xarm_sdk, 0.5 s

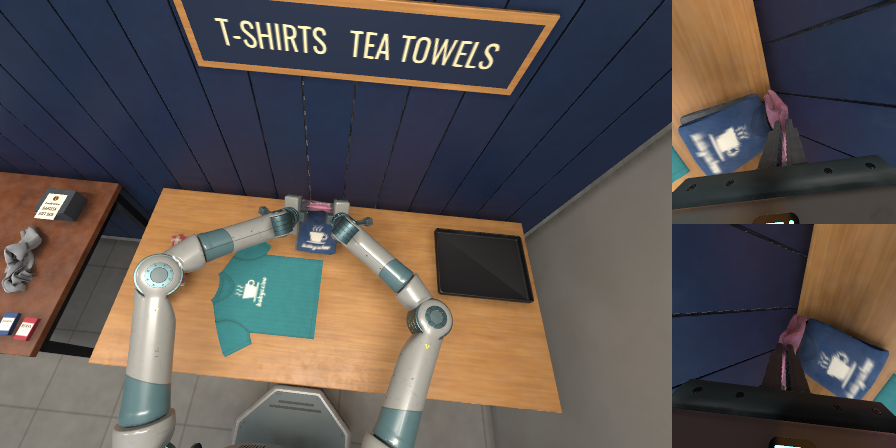R 885 -85 965, 69 21 -69, -71 0 -71, 7. L 884 20 967, 70 -17 -70, 71 1 71, 7. Base. Camera 286 -121 1970, 47 2 -88, 11 -99 4
right.set_servo_cartesian([885.0, -85.0, 965.4, -134.3, 8.4, -81.3])
right.set_gripper_position(46)
left.set_servo_cartesian([883.7, 20.1, 966.6, 134.5, 7.2, 83.3])
left.set_gripper_position(47)
base.move(0.0, 0.0, 0.0)

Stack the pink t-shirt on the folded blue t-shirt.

right.set_servo_cartesian([834.0, -85.5, 926.3, -134.5, 8.3, -81.3])
right.set_gripper_position(36)
left.set_servo_cartesian([832.7, 19.9, 927.3, 134.6, 7.3, 83.3])
left.set_gripper_position(44)
